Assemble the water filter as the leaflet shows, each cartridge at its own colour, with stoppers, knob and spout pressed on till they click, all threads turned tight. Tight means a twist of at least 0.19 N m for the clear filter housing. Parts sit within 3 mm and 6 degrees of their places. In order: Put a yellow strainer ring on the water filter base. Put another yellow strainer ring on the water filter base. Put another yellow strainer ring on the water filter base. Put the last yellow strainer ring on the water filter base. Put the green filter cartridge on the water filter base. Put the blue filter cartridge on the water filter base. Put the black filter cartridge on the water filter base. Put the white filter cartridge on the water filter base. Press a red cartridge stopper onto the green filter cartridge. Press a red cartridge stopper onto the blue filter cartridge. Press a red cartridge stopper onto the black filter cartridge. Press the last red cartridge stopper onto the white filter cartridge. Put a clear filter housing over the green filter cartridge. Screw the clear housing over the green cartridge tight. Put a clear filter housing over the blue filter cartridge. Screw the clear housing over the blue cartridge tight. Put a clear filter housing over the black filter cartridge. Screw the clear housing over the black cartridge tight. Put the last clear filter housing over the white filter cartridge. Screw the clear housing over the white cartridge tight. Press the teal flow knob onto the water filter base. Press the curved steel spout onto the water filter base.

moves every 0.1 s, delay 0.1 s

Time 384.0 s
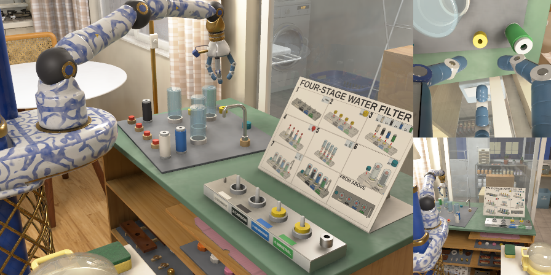C523 R514630702511599505514494599046t500469646i527515646m473515647e443562648

R499499500
hold
hold
hold
R502514499
R505528499
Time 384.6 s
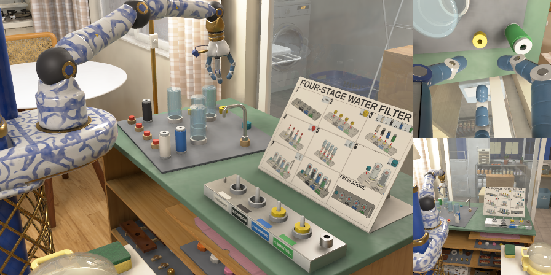C523 R514631702511599505514494599046t500469646i527515646m473515647e443562649

R506539500500501499500
R504542500
R502543500
R501540500500500500500
R500532500
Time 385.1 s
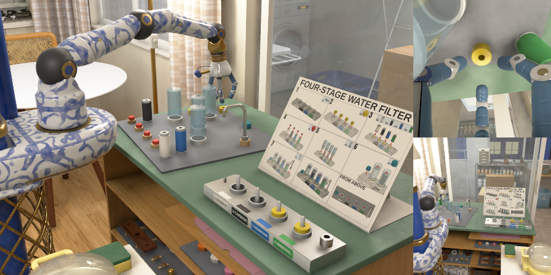C523 R516652702512599504514494599046t500469646i527515646m473515647e446571650

R500522500
R500511500
hold
hold
hold
R500500500t500505500i496498500m505497500
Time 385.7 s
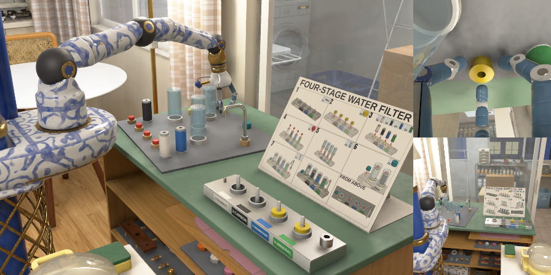C523 R516660702512599504514494599046t500469646i527515646m473515647e447577651

R500501499
Rt500505500i496498500m505497499
R500500500t500505500i496498500m505497499
Rt500505500i496498500m505497500
Rt500505500i496498500
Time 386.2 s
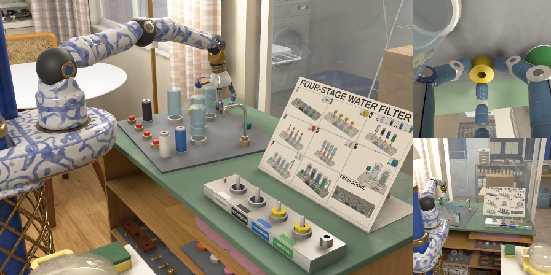C523 R516660702512599504514494599033t500476647i522513646m479512646e447577651

Rt500505500i496498500m504498500
R500497500t500502499i497498499m503498498
R500486500t500507497i491494496m510495495
R500471500500499500500t500511495i485491492m515491492
R499458499t500513494i483490491m516491492
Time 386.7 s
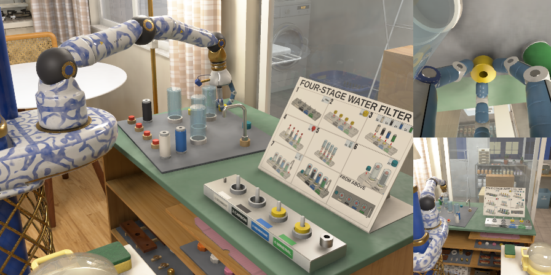C523 R516658702512599504514494599028t500479647i521512647m482510646e446576650

R500451497500499500500i484491492
R501448491500499500500e493470495
R502449481e492466492
R502456469500499501500t500511495m515492493e490460487
R503465458500498501500
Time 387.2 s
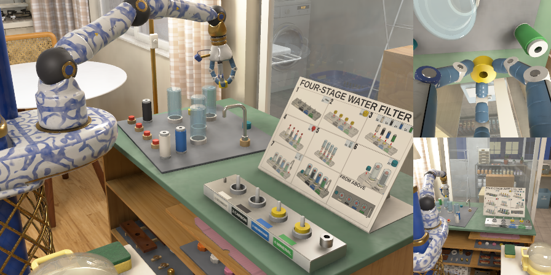C523 R516631697512599505512493599026t500480646i520512646m483510646e443560648

R504477450
R505487446499499500500
R505494444499499500500
R505496443499499500500
R505496443499499500500
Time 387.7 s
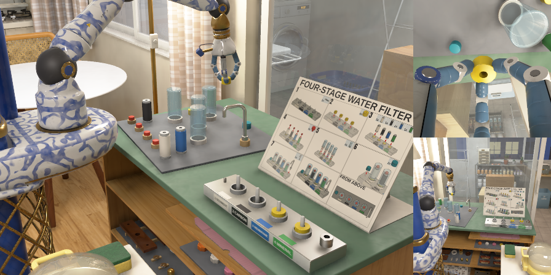C523 R518622669512599506510493599026t500480646i520512646m483510646e438539637

R506496443499499500500
R506496443499499501500e501485479
R505496443499498501500
R505496444
R505496448
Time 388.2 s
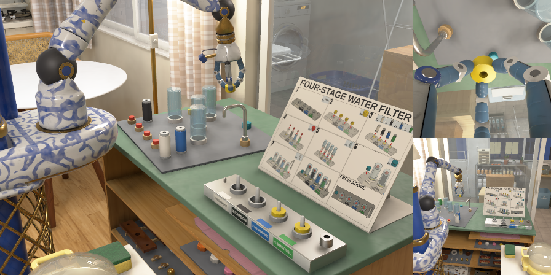C523 R520620639511599506507493600026t500480646i520512646m483510646e438529624

R503497467
R501499488
Rm515493493
hold
R500499496500499500500
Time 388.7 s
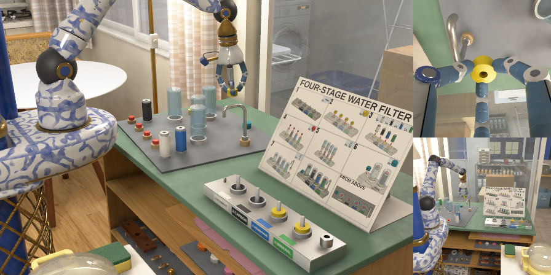C523 R521619627511599505507494600026t500480646i520512646m483510646e439526618

R502498477
R505497456500499500500
R506496444500499500500
R505496443500499500500e506496480
R505495444500499500500
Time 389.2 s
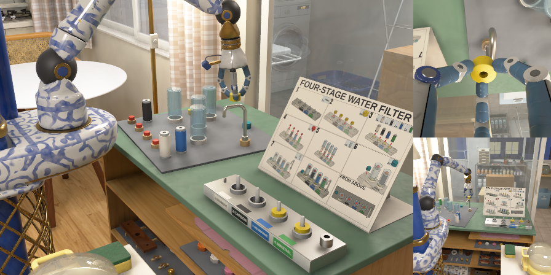C523 R523618609511599506505494600026t500480646i520512646m483510646e441524611

R505496444500499500500
R506496443500499500500
R506496444499499500500
R506496444499498500500
R505496444
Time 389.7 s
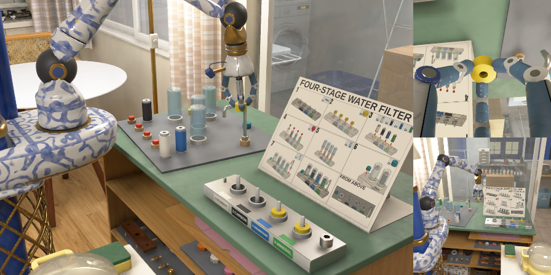C523 R525616579511599506503494600026t500480646i520511646m483510646e445524599

R505496443e513508477
R506496443500499499500e514510477
R506496444
R505496444500499500500
R505497444500499500500
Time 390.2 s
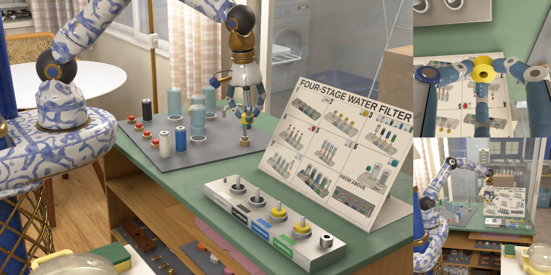C523 R527614548511599506501493600026t500480646i520511646m483510646e452529585

R506499444500498499500
R506505444
R505514448
R504529458499499500500
R503541469
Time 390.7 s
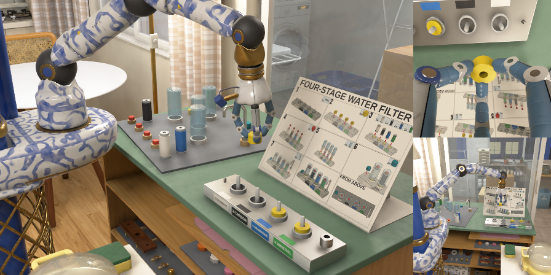C523 R530617520510599507498493600026t500480646i520511646m483510646e459540567

R502546482499499499500e512524488
R501544492e510519495
R501536499e507513498
R500528501e505509499
R500515500e503505500
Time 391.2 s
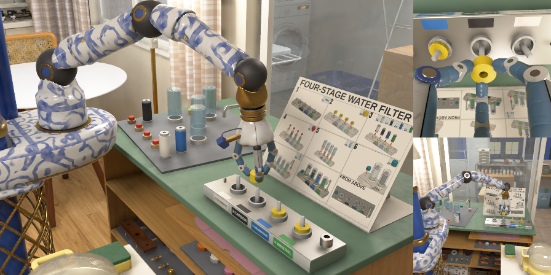C523 R530639513510599507497494600026t500480646i520511646m483510646e465552559

R500505501e501501501
R500500501500499500500e500500501
hold
R500499500500500500500i483491491m514494493
R500500500
R502502500499500502500
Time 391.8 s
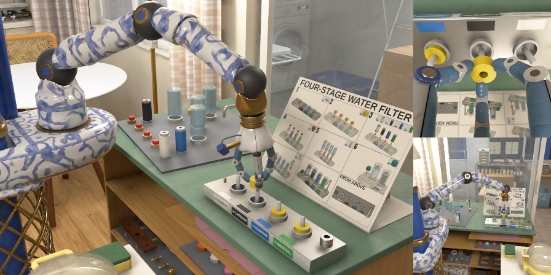C523 R530641513510599507496494600026t500480646i520512646m483510646e465553560

R504506500498500503500
R503509500
R501512500500500501500
R500516500
R500520500
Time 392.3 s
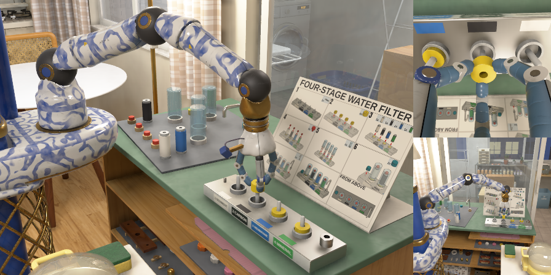C523 R531645513507600505496495600026t500480646i520512646m483510646e467557559

R500518500
R500514500
R500508500
hold
R500501501
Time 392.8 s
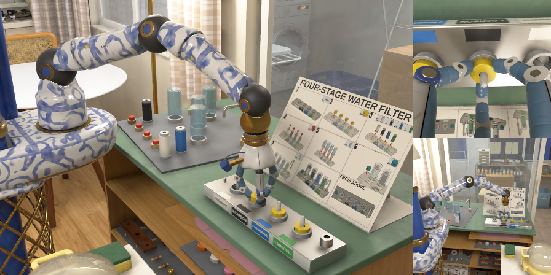C523 R531653513507600505496495600026t500480646i520512646m482510646e468561558

hold
Rt501509496i488493495m511495495
Rt500503499i496498499m504498499
Rt500499500i500501500m499500500
Rt500499500i501501500m499501500
Rt500498500i502501500m499501500
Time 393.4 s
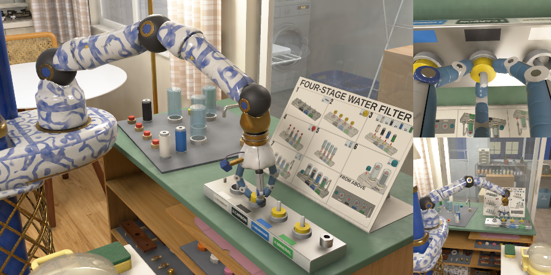C523 R531653513507600505496495600029t500478646i520512646m481510646e468561558

Ri502501500m499502499
Rt500494500i506503501m495504500
Rt500492500i509505501m493504500
Ri510506502
Rt500497500
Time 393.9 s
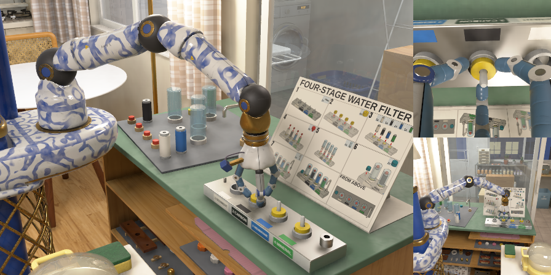C523 R531653513507600505496495600042t500471646i526515646m476514646e469561558

Ri501500500m499501500
Ri497498500
hold
R500497500
R500493500
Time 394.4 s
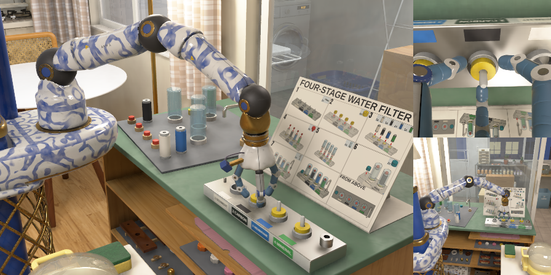C523 R531653513507600505496495600046t500469647i528516647m474515646e469561558

R499483501500501500500
R499472504
R497463511500502501500
R495459519500502501500e493472521
R491463531500502501500
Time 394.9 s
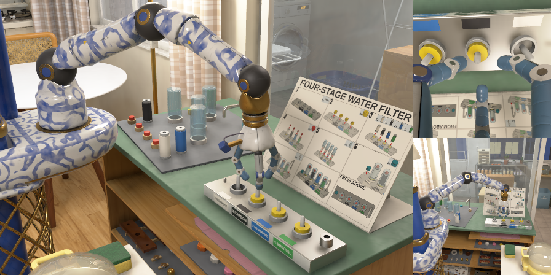C523 R530640516507600505499495600046t500469647i527515647m474515646e466554561

R489471542500502501500
R487480549500503501500
R486488551500503502500
R486493553500502502500
R486495553500502502500
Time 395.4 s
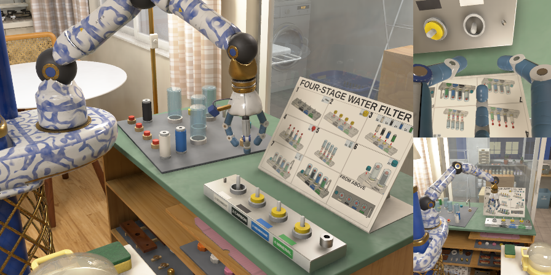C523 R525628539507600504503496600046t500469647i527515647m474515646e459537578

R486495554500503502500e483483533
R486495553e482485532
R486495553500502501500
R486495553500503501500
R486495553500503502500
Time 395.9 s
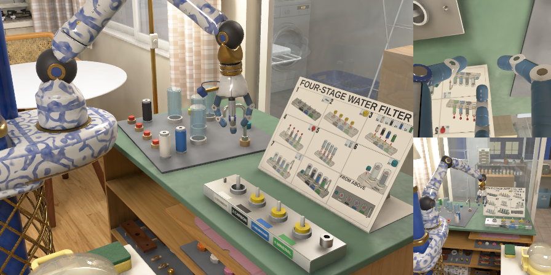C523 R518626568506600503508496600046t500469647i527515647m474515646e450527595

R486495553500502502500
R486495552500502501500
R486494552500502501500e481494522
R486494553500503501500
R486495553500503501500
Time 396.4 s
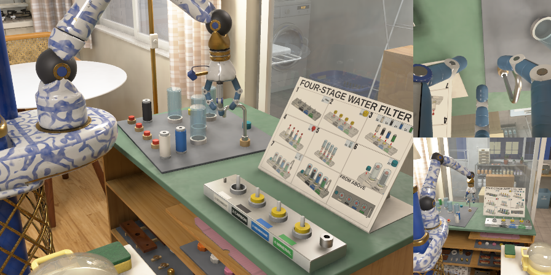C523 R511623596505600503513497599046t500469647i527515647m474515646e439521607

R486495552500502501500
R486495552500502501500
R486495553500502501500
R486495553500503501500e488502520
R487495552e489504521
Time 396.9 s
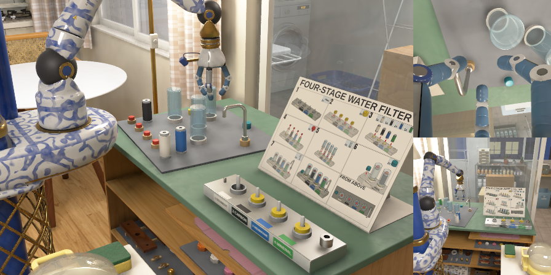C523 R504620624504600502517498598046t500469647i527515647m474515646e430520616

R487495552500502501500
R486495553501503501500
R486495553501503501500
R486495552500502501500
R486495552500502501500
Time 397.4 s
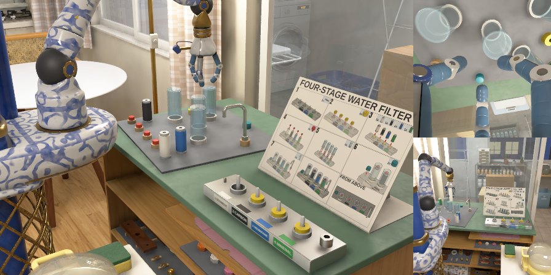C523 R497617653502600501522498597046t500469647i527515647m474515646e425522627

R486496553500502501500e494513522
R487496553500503500500e494515523
R487497553500503500500e496517523
R487501551501502501500e499520522
R488511548501502501500
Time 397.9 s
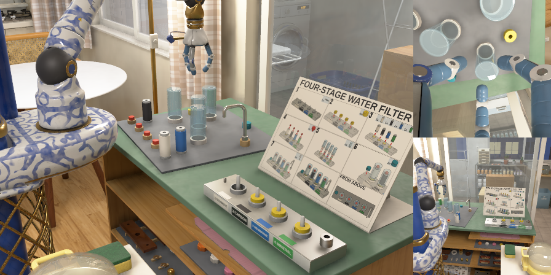C523 R490615681501600500527500596046t500469647i527515647m474515646e422530639

R489522544501502500500
R492530532500502500500
R495535520500502500500
R498532509501502500500
R500525504
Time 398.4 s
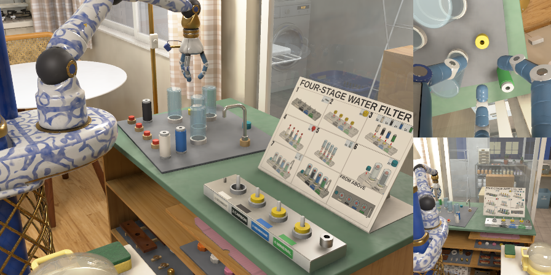C523 R486629699500600499531500595046t500469647i527515647m474515646e424543650

R500514500501501500500
hold
hold
hold
R501517499
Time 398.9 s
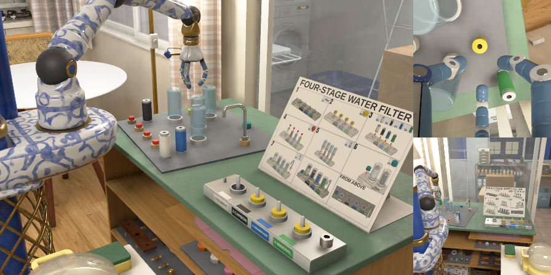C523 R486634699500600500532499595046t500469647i527515647m474515646e425546651

R501535497500499500500
R500545498
R500545499e504523511
R500539499500500500500
R500529500
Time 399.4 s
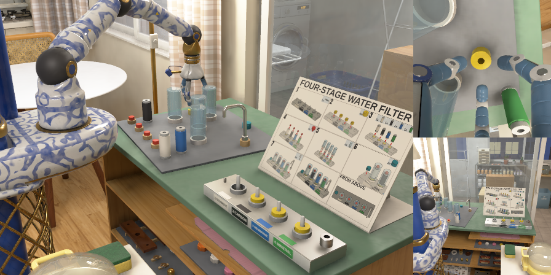C523 R486654698500600500531500595046t500469647i527515647m474515646e427553654

R500515500
hold
hold
hold
R499501499t500505500i496498500m504498500
R498502498
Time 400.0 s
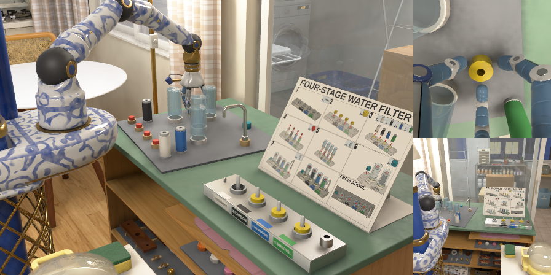C523 R486659698500600500531500595046t500469647i527515647m474515646e428558656

Rt500505500i496498500
Rt500505500i496497500m504498500
Rt500505500i496497500m504498500
Rt500505500i496497500m504498500
Rt500505500i495498500m504498500
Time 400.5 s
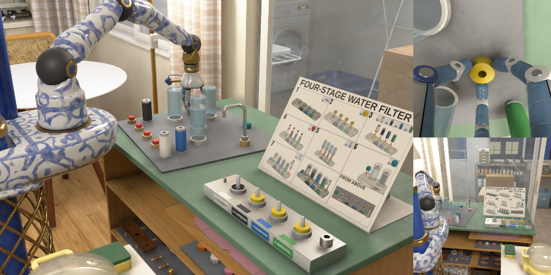C523 R486660698500600500531500595032t500477647i521512647m479512646e428557656

R500498500t500502499i497498499m502498499
R500486500t500507497i490495496m509495496
R500472500500499500500t500511494i485491491m515491492
R500459499500498500500t500513494i483490491m516491492
R500453498500498500500
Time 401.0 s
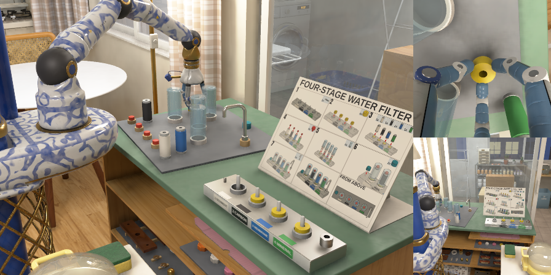C523 R486654698500600500530499595027t500480646i519511647m481511646e427554655

R502449492500498500500t500511495i484491492
R504450483499497500500
R506458471499497500500e494472482
R509468460500497501500e495472479
R510480452500497501500
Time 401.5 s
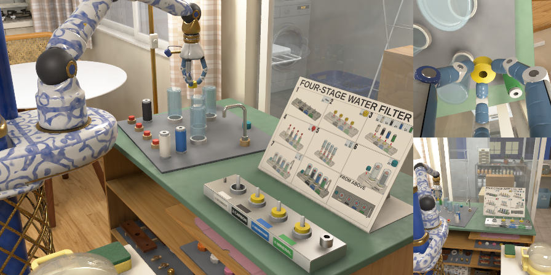C523 R487629691501600500526499597027t500480646i519511646m481511646e424539647

R512490447
R512496446499498500500
R512499445499497500500
R512500445499497500500
R512500445499497500500
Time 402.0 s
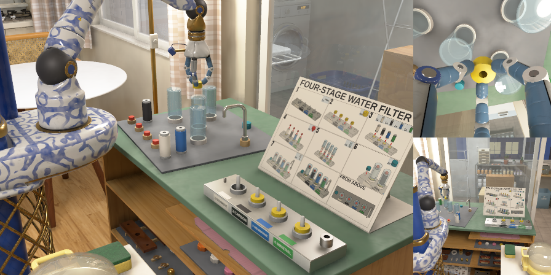C523 R493624664500600501521499598027t500480646i519511646m481511646e424527634

R512499446499497500500e506490481
R512499446e507492482
R512500446500498500500e508493481
R512500445500497500500i485490492m516493493
R512499446499497500500
